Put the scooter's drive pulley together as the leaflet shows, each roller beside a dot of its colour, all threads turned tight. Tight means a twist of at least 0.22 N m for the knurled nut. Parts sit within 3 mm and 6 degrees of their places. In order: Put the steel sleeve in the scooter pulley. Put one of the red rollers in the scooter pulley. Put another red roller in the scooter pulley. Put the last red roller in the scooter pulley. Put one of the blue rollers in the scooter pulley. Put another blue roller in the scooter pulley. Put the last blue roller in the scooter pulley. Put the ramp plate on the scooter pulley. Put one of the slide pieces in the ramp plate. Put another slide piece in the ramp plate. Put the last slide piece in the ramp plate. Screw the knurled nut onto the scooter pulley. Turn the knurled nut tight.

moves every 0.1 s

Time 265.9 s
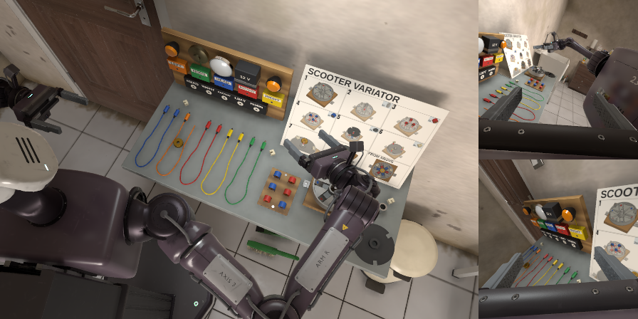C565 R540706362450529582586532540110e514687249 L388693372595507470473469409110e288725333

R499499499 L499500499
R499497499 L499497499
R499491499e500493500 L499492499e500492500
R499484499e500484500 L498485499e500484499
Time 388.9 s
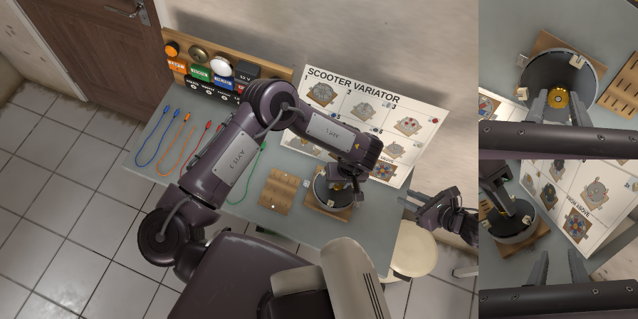C565 R618745332457566562582500557029e638662222 L572753344500600500400500501032e510637342

hold
hold
hold
hold
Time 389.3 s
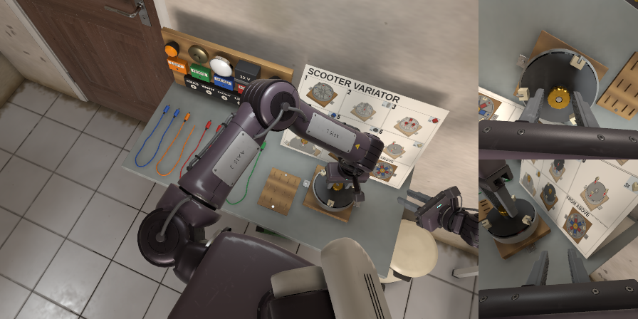C565 R618745332457566562582500557029e638662222 L572753343500600500400500501043e510637342

L498499500500488500500
L498499500500466500500
L499500500500451500500
L498500500500446500500
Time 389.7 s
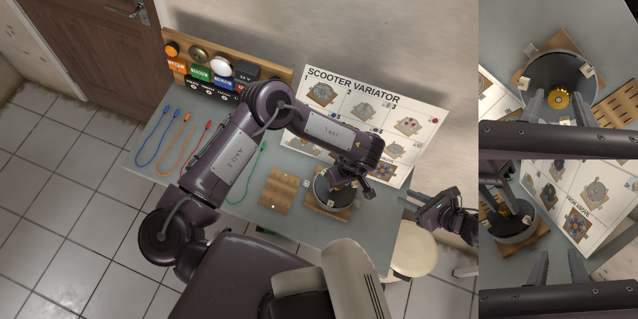C565 R618745332457566562582500557029e638662222 L572753343500600500409500457043e509641344

L498499500500446500500
L498499500500446500500
L498499499500446500500
L499500499500446500500
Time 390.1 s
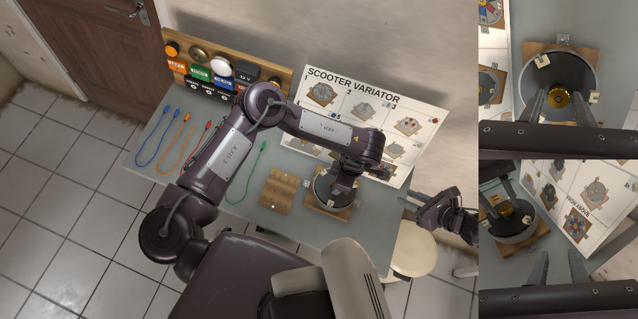C565 R618745332457566562582500557029e638662222 L572753343500600500470500404043e505649347

L499500500501446500500
L498499500501446500500
L498499499500446500500
L498500499500446500500e501506499
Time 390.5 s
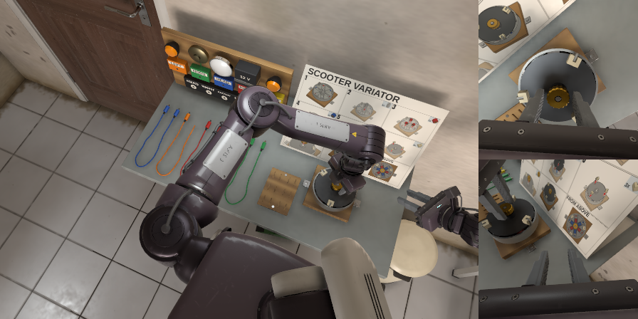C565 R618745332457566562582500557029e638662222 L572753343500600500551500414043e503656349

L498500500500447500500e504500499
L499498500501447500500e502500498
L499499499501446500500e502501498
L499499499500446499500e503500500
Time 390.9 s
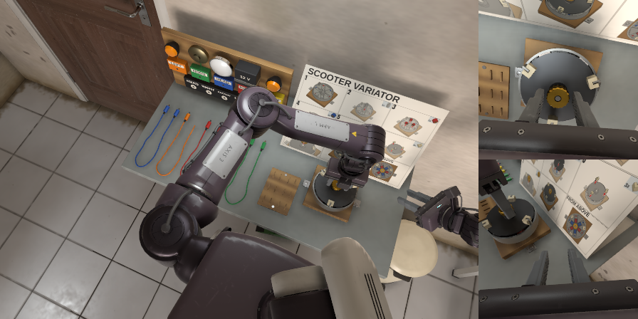C565 R618745332457566562582500557029e638662222 L572753344500600500598500478043e503656349

L498499499500446500500e503502499
L498499500500446500500e503498498
L499500500500446500500
L499499500500446500500e504502499
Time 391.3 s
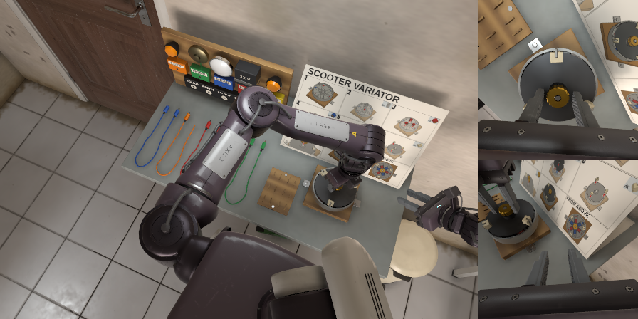C565 R618745332457565562582500557029e638661222 L572753344500600500582500557043e503656349

L498500499500446500500e504500499
L499498499500446500500e503501499
L498499499500446500500e503501499
L498500499500446500500e503503499
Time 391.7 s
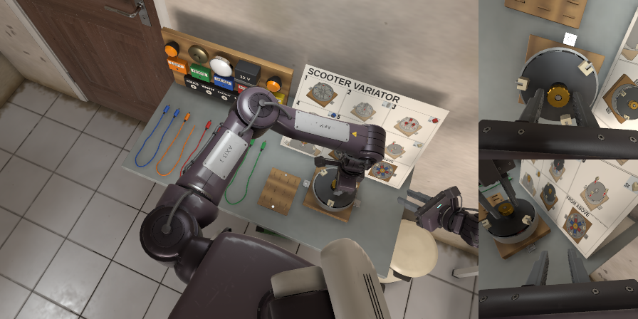C565 R618745332457566562582500557029e638662222 L572753343500600500513500599043e503656349

L498499500500446500500e503501499
L498499500500446500500e503501499
L499499500501446499500e501500499
L499500499501446500500
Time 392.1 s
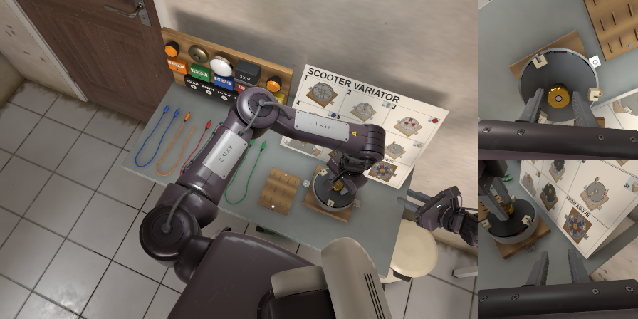C565 R618745332457566562582500557029e638661222 L572753344500600500444500583043e503656349

L498500499500458500500
L498500499500480500500
hold
hold
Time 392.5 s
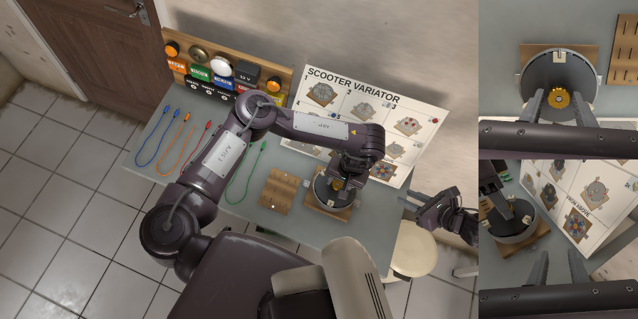C565 R618745332457566562582500557029e638661222 L572753343499600500412499547043e503659349

L498499500500501499481
hold
hold
hold
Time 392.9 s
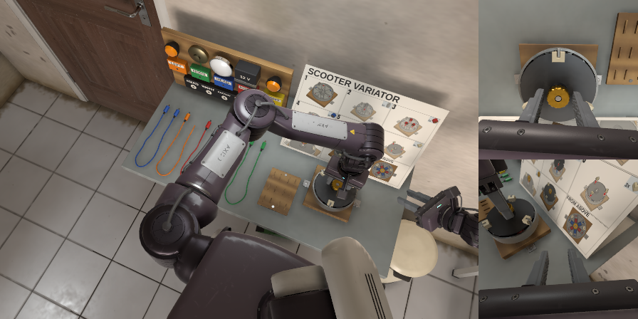C565 R618745332457566562582500557029e638661222 L572753344500600500412500547043e502659349

hold
hold
hold
hold
L499499499500512500500
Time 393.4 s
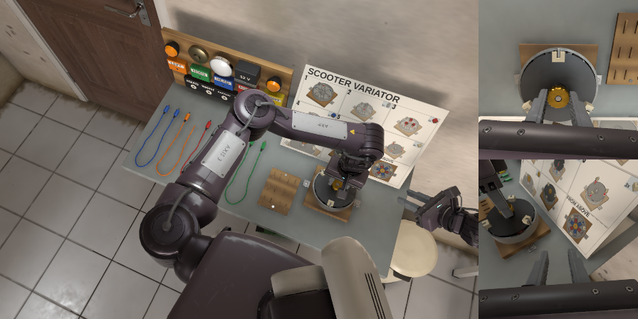C565 R618745332457566562582500557029e638661222 L572753344500600500413500550032e502659349

L499499499500534500500e508490498
L499499499500549500500
L499499499500554500500
L499499499500554500500e508484495
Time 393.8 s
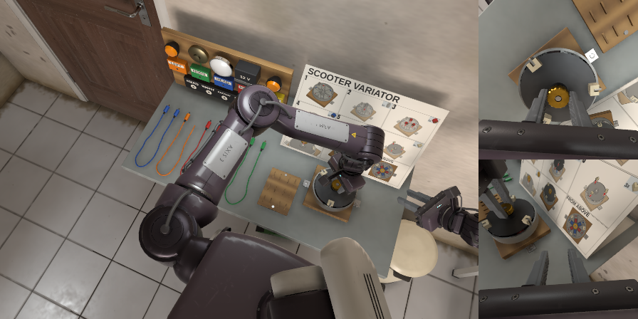C565 R618745332457566562582500557029e638661222 L572753344500600500468500595032e504654349

L499499499500554500500
L499499499500554500500
L499499499500554500500
L499499499500554500500e509483492
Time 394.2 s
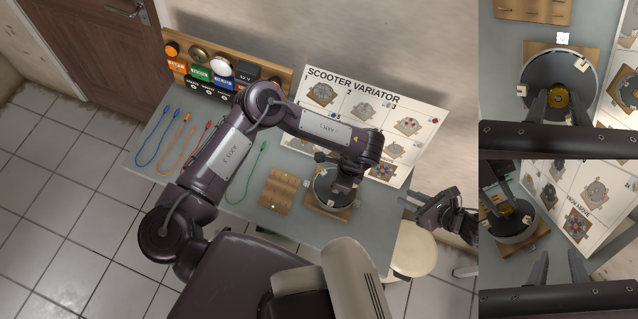C565 R617745332457566562582500557029e638661222 L572753344500600500549500587032e506647347

L499499499500554500500
L499499499500554500500
L499499499500554500500e507493494
L499499499500554500500e504498497
